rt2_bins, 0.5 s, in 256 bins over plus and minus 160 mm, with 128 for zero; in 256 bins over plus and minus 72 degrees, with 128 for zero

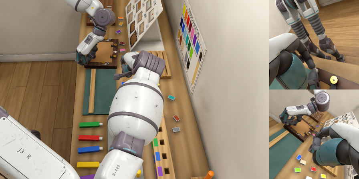R 545 -56 201, 2 14 -99, 15 98 14, 0, tips 44 96 117, 40 136 149, 7 50 80. L 425 252 34, -1 -1 -100, 87 49 -2, 0, tips 25 -45 133, 27 -72 135, 9 -56 78. Base. Camera 285 -734 988, 25 60 -76, 94 -34 4

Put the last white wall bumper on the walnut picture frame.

0 128 128 128 128 128 128 255 128 128 128 128 128 128 128 128 128 128 129 123 128 128 128 255 128 128 128 128 128 128 128 128 128 128 128 128
